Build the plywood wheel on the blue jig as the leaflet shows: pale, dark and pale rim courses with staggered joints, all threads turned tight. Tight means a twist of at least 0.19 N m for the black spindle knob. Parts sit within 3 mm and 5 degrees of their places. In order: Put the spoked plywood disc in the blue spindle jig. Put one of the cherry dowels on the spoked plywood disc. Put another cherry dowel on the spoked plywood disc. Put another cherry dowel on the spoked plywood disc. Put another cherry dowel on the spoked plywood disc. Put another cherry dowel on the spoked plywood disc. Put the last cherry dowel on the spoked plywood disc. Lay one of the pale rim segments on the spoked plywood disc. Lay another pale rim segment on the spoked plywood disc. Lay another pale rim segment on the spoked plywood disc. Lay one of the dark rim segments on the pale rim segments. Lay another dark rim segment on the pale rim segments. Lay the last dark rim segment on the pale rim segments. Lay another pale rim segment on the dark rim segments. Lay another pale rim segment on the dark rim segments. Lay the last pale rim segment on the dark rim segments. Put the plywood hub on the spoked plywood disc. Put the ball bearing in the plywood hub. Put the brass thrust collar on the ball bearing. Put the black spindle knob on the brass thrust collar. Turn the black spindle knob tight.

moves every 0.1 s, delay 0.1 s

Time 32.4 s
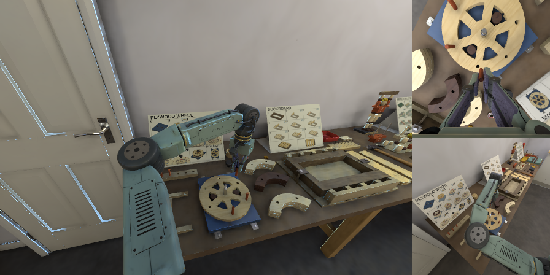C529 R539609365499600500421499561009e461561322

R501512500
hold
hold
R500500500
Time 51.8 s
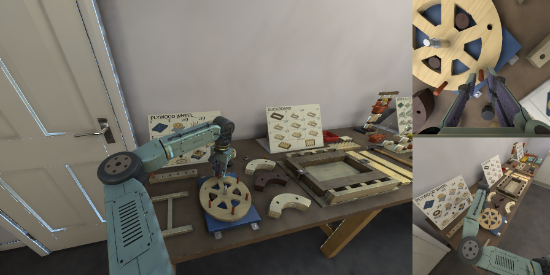C529 R518620372500600500421500561022e448568316

R481469501e492483489
R463475502e483490484
R450485503e475497479
R447495503e474502478
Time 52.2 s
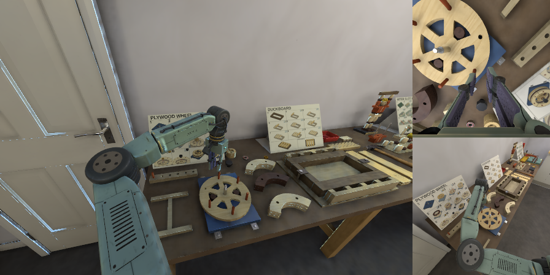C529 R510608372500600500421499561022e444562312

R446500503e475504478
R445500503e477504478
R446500503e480504480
R445500503e482504480
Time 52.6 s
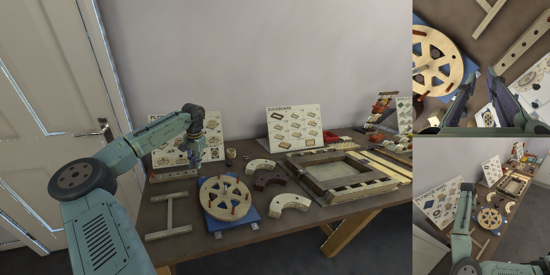C529 R487607374500600500421500561022e433563302

R446500503e484504481
R446500503e486503482
R446500503e488503484
R445501503e490503486
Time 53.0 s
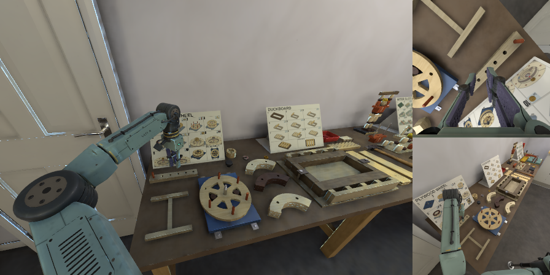C529 R460607375500600500421500561022e425565293

R448505503e492504489
R453510502e493506491
R469515501e494509493
R487517501e496508496
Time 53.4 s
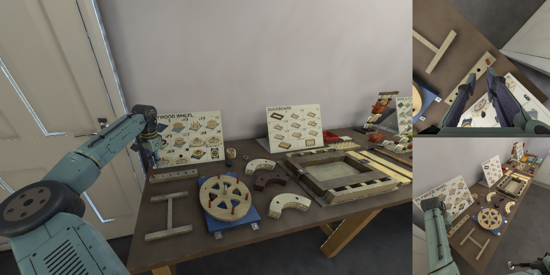C529 R440609376500600500421500561022e422567290

R497511501
hold
hold
R500500500
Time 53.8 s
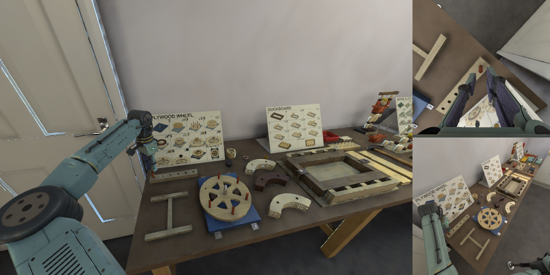C529 R437614376500600500421500561022e421569289

hold
R500506500
R500517499
R500523499
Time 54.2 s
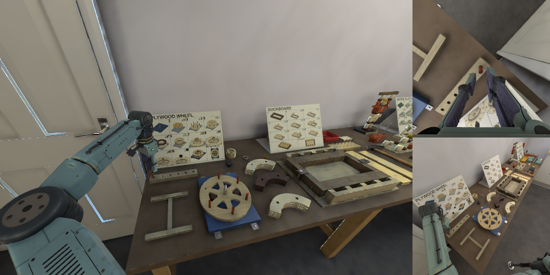C529 R437615376500600500421500561022e421570289

R500521500
R501513500
hold
R500501500
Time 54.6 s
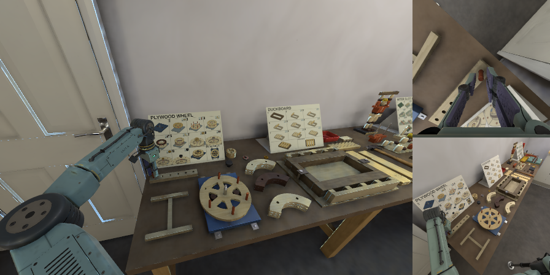C529 R437623376500600500421500561022e420574288

hold
R500500500500500500485
hold
hold
hold
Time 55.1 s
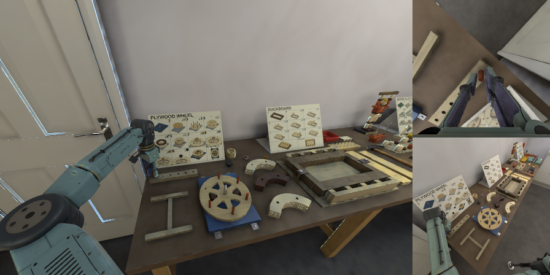C529 R437623376500600500421500561015e420575288

hold
hold
R500500500500500500497
hold
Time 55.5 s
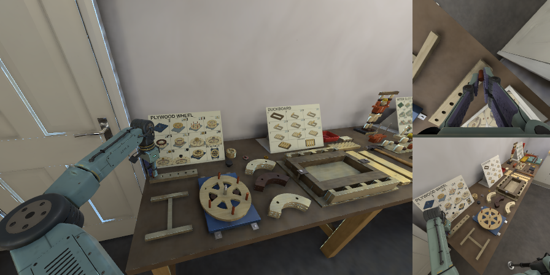C529 R437623376500600500421500561009e420575288

hold
hold
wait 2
R500488500
R501474500e503485500
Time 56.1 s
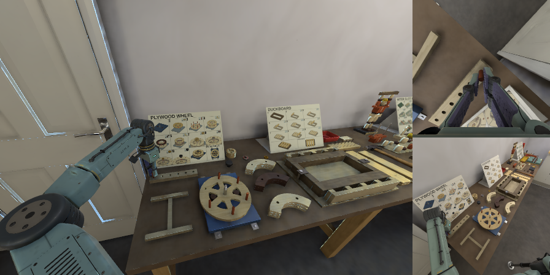C529 R437623376500600500421500561009e420575288

R505462498e505478501
R512456496e506477501
R526462493e506480501
R539471489e505483500
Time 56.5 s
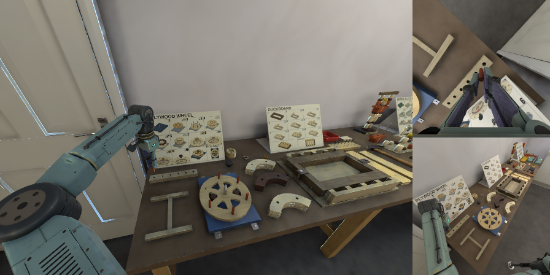C529 R443604374500600500421499561009e423564289

R547484486e504490501
R551493485e504494503
R552499485e505496506
R553501485e506496508
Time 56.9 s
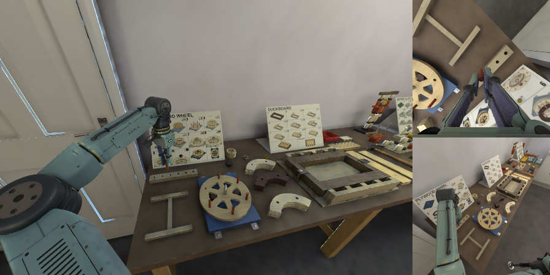C529 R461599369499600500421499561009e424561289

R554501484e508496510
R554501484e510496512
R552502485e512496514
R551506485e513497516
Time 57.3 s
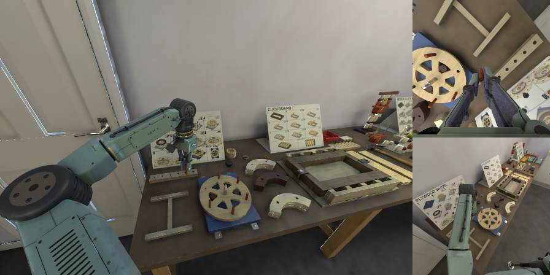C529 R484600362499600500421499561009e427559293

R544519487e510504515
R533530490e507509513
R518531495
R507524498
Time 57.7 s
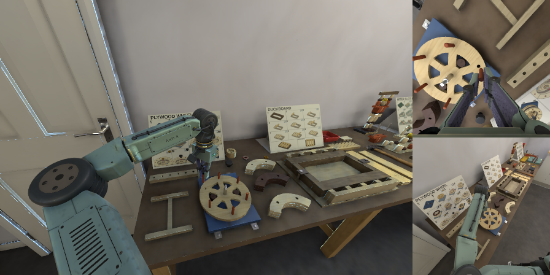C529 R501609357499600500421499561009e432560299

R501513500
hold
hold
hold
hold
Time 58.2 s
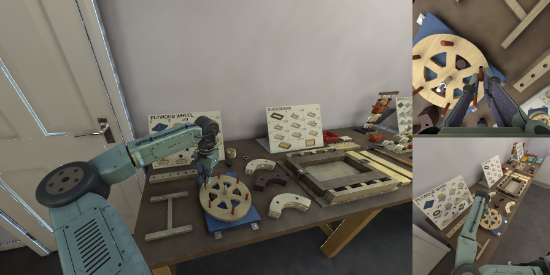C529 R502614357500600500421500561009e432563301

R500504500
R500507500
R499509500
R499509499
R500509499
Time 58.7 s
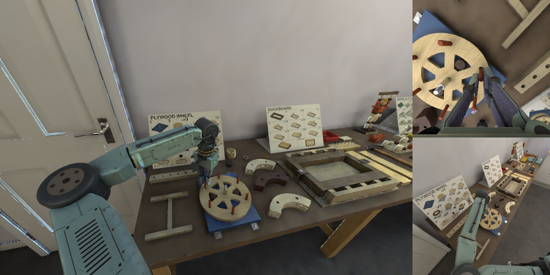C529 R501616357500600500421500561009e431565301

R500511500
R500507500
hold
R500501500
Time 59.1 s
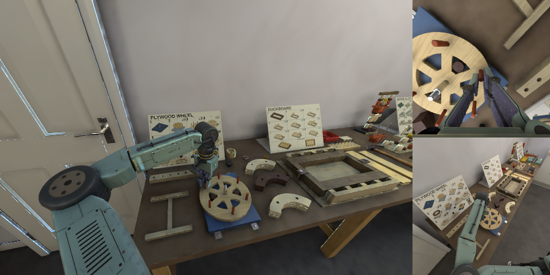C529 R501619357500600500421500561009e431566301

hold
R500501500500500500513
hold
hold
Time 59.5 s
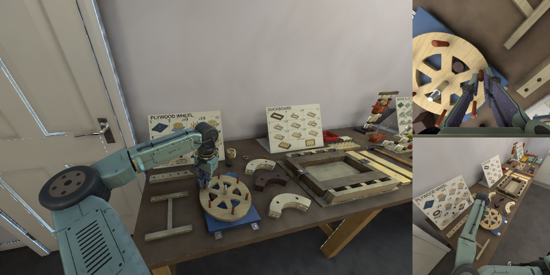C529 R501620357500600500421500561013e431566301

hold
hold
hold
R500485500e502490499
R504471500500502500533e505484500
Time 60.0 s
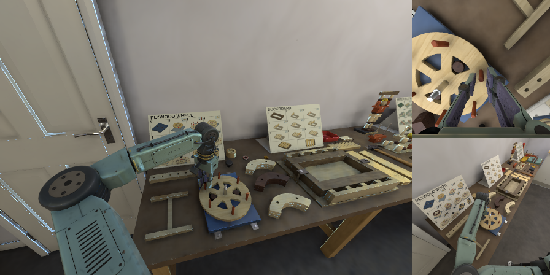C529 R501620357500600500421500561022e431567301

R521469497500505500500e513483508
R539477493500508500500e522485517
R551486491500511500500e529490524
R553494491499513500500e532496527
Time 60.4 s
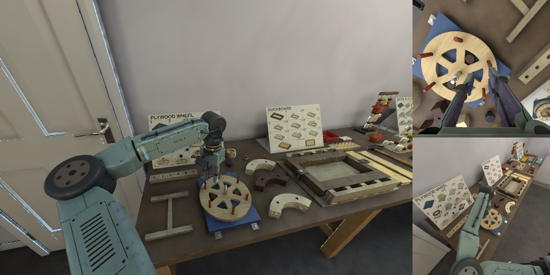C529 R510608355500600500425500566033e436560304

R555499491499514500500e535497527
R556500490500514500500e537496525
R555500490501514499500e539499524
R556500490500516499500e542500523
